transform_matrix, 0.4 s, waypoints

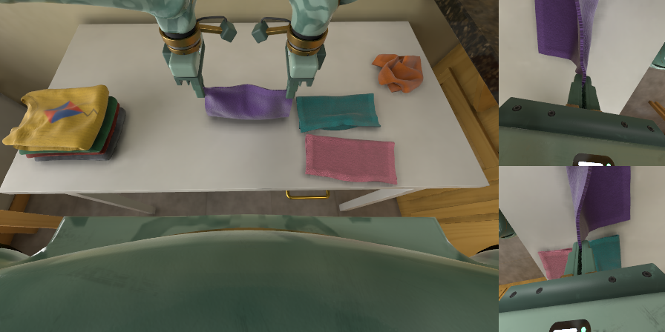R 485 -102 927, 0 0 -100, 100 0 0, 3. L 486 123 929, 0 0 -100, -100 1 0, 3. Base. Head 0 69. Camera 144 0 1292, 36 0 -93, 0 -100 0
right matrix: 0.003 1.000 -0.002 0.485 1.000 -0.003 -0.002 -0.102 -0.002 -0.002 -1.000 0.927; gripper: 0.003
left matrix: -0.008 -1.000 0.003 0.486 -1.000 0.008 0.003 0.123 -0.003 -0.003 -1.000 0.929; gripper: 0.003
base: 0.000 0.000 0.000
head: 0.002 1.200

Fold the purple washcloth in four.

right matrix: 0.001 1.000 0.000 0.459 1.000 -0.001 -0.011 -0.102 -0.011 0.000 -1.000 0.893; gripper: 0.000
left matrix: -0.016 -1.000 0.001 0.461 -1.000 0.016 0.010 0.123 -0.010 -0.001 -1.000 0.896; gripper: 0.005
head: -0.002 1.195
